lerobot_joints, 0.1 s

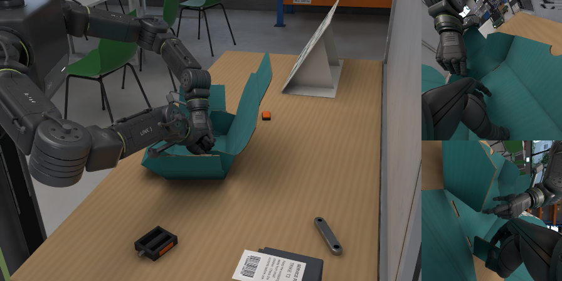R joints 66 52 -89 113 47 -36 -28, 515 -113 56, 61 -10 -79, 3 99 -10, 0, tips 11 30 91, 16 42 91, 6 38 50, -9 36 47, -18 35 42. L joints 70 32 -94 93 89 -43 -29, 473 7 13, 0 0 -100, -11 99 0, 45, tips 13 0 104, 13 -80 105, 5 -37 62, -8 -33 55, -18 -33 49. Torso joints 682. Base. Camera 541 -1119 664, -2 88 -48, 100 0 -4
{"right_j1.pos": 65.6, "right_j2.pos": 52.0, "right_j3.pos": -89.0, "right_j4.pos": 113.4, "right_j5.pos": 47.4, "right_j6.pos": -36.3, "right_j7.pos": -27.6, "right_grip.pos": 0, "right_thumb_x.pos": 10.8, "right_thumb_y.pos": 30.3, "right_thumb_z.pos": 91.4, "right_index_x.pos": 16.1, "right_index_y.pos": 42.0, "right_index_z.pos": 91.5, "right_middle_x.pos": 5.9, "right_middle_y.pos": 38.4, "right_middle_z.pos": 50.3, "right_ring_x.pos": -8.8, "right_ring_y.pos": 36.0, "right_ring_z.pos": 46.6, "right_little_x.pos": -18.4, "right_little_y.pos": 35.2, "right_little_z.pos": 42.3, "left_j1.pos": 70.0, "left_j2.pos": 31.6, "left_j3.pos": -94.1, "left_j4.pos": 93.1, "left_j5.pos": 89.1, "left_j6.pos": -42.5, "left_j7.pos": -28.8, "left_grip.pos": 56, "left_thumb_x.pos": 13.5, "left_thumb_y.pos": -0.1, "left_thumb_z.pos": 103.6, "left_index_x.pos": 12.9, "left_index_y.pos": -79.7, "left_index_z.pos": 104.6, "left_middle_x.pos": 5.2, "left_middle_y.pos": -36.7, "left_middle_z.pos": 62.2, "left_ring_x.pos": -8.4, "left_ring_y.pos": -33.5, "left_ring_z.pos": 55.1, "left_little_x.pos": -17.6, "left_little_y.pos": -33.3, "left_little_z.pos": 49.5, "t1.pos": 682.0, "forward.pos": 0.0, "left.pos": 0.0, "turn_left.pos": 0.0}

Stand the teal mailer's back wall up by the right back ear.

{"right_j1.pos": 62.0, "right_j2.pos": 52.5, "right_j3.pos": -88.8, "right_j4.pos": 114.7, "right_j5.pos": 42.1, "right_j6.pos": -35.7, "right_j7.pos": -24.7, "right_grip.pos": 0, "right_thumb_x.pos": 17.8, "right_thumb_y.pos": 49.3, "right_thumb_z.pos": 78.4, "right_index_x.pos": 20.0, "right_index_y.pos": 26.7, "right_index_z.pos": 77.8, "right_middle_x.pos": 5.6, "right_middle_y.pos": 37.8, "right_middle_z.pos": 52.5, "right_ring_x.pos": -9.0, "right_ring_y.pos": 36.2, "right_ring_z.pos": 46.3, "right_little_x.pos": -17.9, "right_little_y.pos": 34.4, "right_little_z.pos": 43.0, "left_j1.pos": 69.0, "left_j2.pos": 31.1, "left_j3.pos": -94.3, "left_j4.pos": 91.6, "left_j5.pos": 89.5, "left_j6.pos": -42.0, "left_j7.pos": -30.3, "left_grip.pos": 38, "left_thumb_x.pos": 12.0, "left_thumb_y.pos": -9.5, "left_thumb_z.pos": 103.8, "left_index_x.pos": 12.3, "left_index_y.pos": -73.7, "left_index_z.pos": 105.4, "left_middle_x.pos": 5.0, "left_middle_y.pos": -37.2, "left_middle_z.pos": 61.6, "left_ring_x.pos": -8.4, "left_ring_y.pos": -33.5, "left_ring_z.pos": 55.1, "left_little_x.pos": -18.2, "left_little_y.pos": -33.3, "left_little_z.pos": 49.0, "t1.pos": 680.8, "forward.pos": 0.0, "left.pos": 0.1, "turn_left.pos": 0.0}
